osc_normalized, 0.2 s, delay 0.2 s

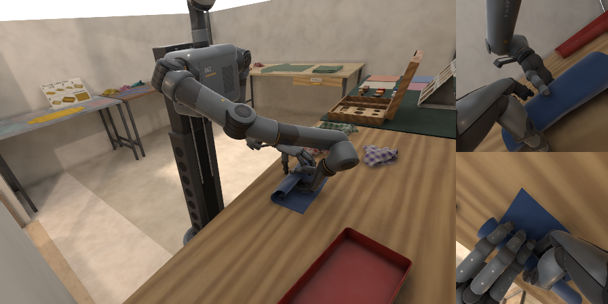R 455 -6 843, -98 -3 -21, 21 1 -98, 15, tips 17 27 123, 24 58 126, 6 58 125, -13 57 121. L 449 44 840, 34 -2 -94, -94 1 -34, 94, tips 17 8 123, 28 -100 125, 6 -103 125, -18 -103 121. Base. Camera 749 -716 1379, -58 66 -47, 78 61 -11

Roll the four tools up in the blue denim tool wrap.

[0.000, 0.000, 0.000, 0.000, 0.000, 0.000, 0.99, 0.000, 0.000, 0.000, 0.000, 0.000, 0.000, 0.000, 0.000, 0.000, 0.000, 0.000, 0.000, 0.000, 0.000, 0.000, 0.000, 0.000, 0.000, -0.56, 0.001, -0.028, 0.001, 0.000, 0.000, 0.000, 0.000, 0.023, 0.001, 0.001, 0.015, 0.000, 0.000, 0.000, 0.000]
